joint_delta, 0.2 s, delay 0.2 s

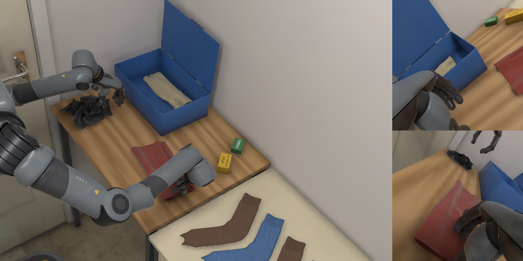R joints 34 34 -36 66 87 -66 -76, 586 -180 822, 1 6 -100, 8 99 6, 46, tips 17 15 123, 26 78 125, 6 78 125, -15 78 121. L joints 5 21 -22 116 7 -83 30, 522 189 942, -10 -1 -100, -100 0 10, 37, tips 16 -20 123, 26 -73 125, 6 -73 125, -15 -73 121. Torso joints 761. Base. Camera -69 -1134 2242, 42 57 -70, 84 -54 7

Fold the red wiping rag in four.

R502494499487500502492499t500502500i500499500m500499500r500499500 L501500500499500500500501i500500500r500501501 B500500500
